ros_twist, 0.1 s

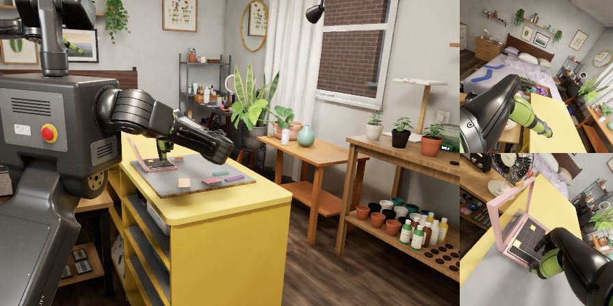R 530 -31 60, 3 1 -100, 73 69 3, 15, tips 15 26 124, 15 68 125, 7 44 74, -10 40 66, -21 39 59. L 424 285 486, 84 -30 -45, -39 -91 -12, 96, tips 15 12 123, 21 -106 124, 4 -106 125, -13 -107 122, -28 -104 102. Base. Camera -744 -720 511, 92 28 -28, 31 -95 4

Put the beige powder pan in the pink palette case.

right_twist: {linear: {x: -0.049, y: -0.065, z: 0.088}, angular: {x: 0.14, y: 0.17, z: -0.16}}
right_gripper: {position: 0.044}
right_thumb: {thumb_x: 0.000, thumb_y: -0.120, thumb_z: 0.000}
right_index: {index_x: 0.000, index_y: 0.115, index_z: 0.000}
right_middle: {middle_x: 0.000, middle_y: 0.000, middle_z: 0.000}
right_ring: {ring_x: 0.000, ring_y: 0.000, ring_z: 0.000}
right_little: {little_x: 0.000, little_y: 0.000, little_z: 0.000}
left_twist: {linear: {x: 0.000, y: 0.000, z: 0.000}, angular: {x: 0.00, y: 0.00, z: 0.00}}
left_gripper: {position: 0.096}
left_thumb: {thumb_x: 0.000, thumb_y: 0.000, thumb_z: 0.000}
left_index: {index_x: 0.000, index_y: 0.000, index_z: 0.000}
left_middle: {middle_x: 0.000, middle_y: 0.000, middle_z: 0.000}
left_ring: {ring_x: 0.000, ring_y: 0.000, ring_z: 0.000}
left_little: {little_x: 0.000, little_y: 0.000, little_z: 0.000}
cmd_vel: {linear: {x: 0.000, y: 0.000}, angular: {z: 0.00}}
